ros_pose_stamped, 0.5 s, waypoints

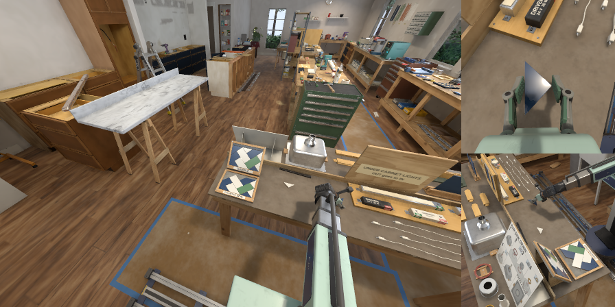R 704 -266 862, 34 -64 -69, -90 -42 -5, 51. Base. Camera 35 196 1685, 71 23 -66, 31 -95 0
pose: {position: {x: 0.7039, y: -0.2656, z: 0.8624}, orientation: {x: 0.770, y: -0.502, z: 0.345, w: 0.190}}
gripper: {position: 0.0514}
base: {forward: 0.0000, left: 0.0000, turn_left: 0.000}

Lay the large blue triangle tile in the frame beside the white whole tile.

pose: {position: {x: 0.7164, y: -0.1369, z: 0.8824}, orientation: {x: 0.827, y: -0.223, z: 0.501, w: 0.126}}
gripper: {position: 0.0416}
base: {forward: -0.0001, left: -0.0004, turn_left: 0.000}
